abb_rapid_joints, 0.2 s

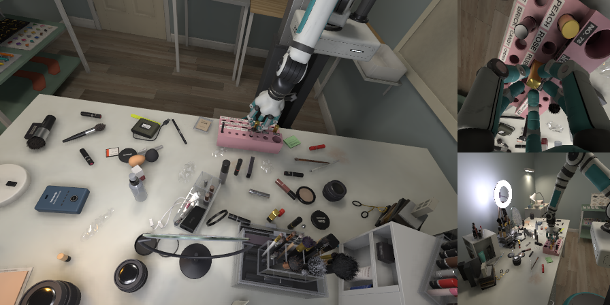R joints 26 38 119 -21 26 20, 434 -226 96, -9 -13 -99, 89 -45 -2, 29, tips 0 -22 146, 21 -7 146, 13 18 146, -14 18 146, -21 -7 146. Torso joints 720. Base. Camera 1022 -392 661, -60 8 -80, -5 99 14
MoveAbsJ [26.1,37.6,119.5,-21.2,25.6,19.7], vmax, fine, tool0;
g_MoveTo 29.1;
Set_thumb [0.0,-22.5,146.4];
Set_index [21.3,-6.5,146.3];
Set_middle [13.1,18.3,146.4];
Set_ring [-13.6,18.2,146.3];
Set_little [-21.3,-6.7,146.2];
Set_torso [719.9];
Set_base [0.0,0.0,0.0];

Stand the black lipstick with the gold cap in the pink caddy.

MoveAbsJ [24.5,34.4,119.4,-19.4,28.7,19.3], vmax, fine, tool0;
g_MoveTo 30.1;
Set_thumb [0.0,-23.4,146.7];
Set_index [22.3,-7.1,146.3];
Set_middle [13.5,19.3,146.4];
Set_ring [-14.1,19.1,146.3];
Set_little [-22.0,-6.8,146.3];
Set_base [-0.1,-0.2,0.0];
